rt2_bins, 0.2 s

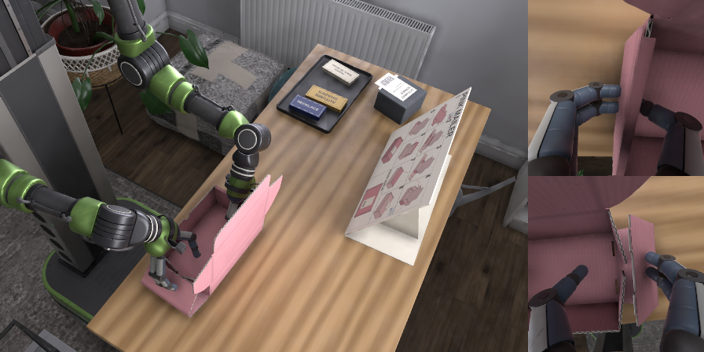R 463 -112 872, 41 -2 -91, -6 -100 0, 81, tips 0 -49 145, 12 48 147, -12 50 146. L 487 129 817, 11 0 -99, -5 -100 0, 4, tips 0 20 129, 12 -2 128, -12 -2 127. Base. Camera 850 -451 1900, -28 53 -80, 86 51 3

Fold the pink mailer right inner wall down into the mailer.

0 127 125 120 128 128 128 97 128 128 128 128 128 128 128 127 128 128 128 128 128 128 128 255 128 128 128 128 128 128 128 128 128 128 128 128
